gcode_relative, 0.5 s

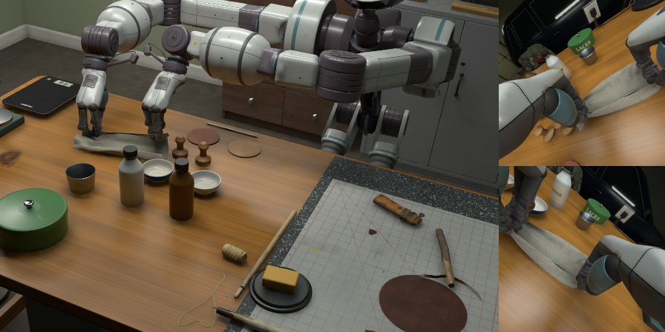R 680 -603 936, 2 1 -100, 98 20 2, 0, tips 16 45 154, 26 58 153, 6 64 154. L 652 -420 968, 1 0 -100, -99 -12 -1, 0, tips 20 -47 154, 29 -63 155, 6 -62 154. Camera 1947 360 1840, -78 -31 -54, -40 91 6

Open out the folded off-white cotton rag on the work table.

T1 G91 G1 X0.4 Y-0.6 Z17.9
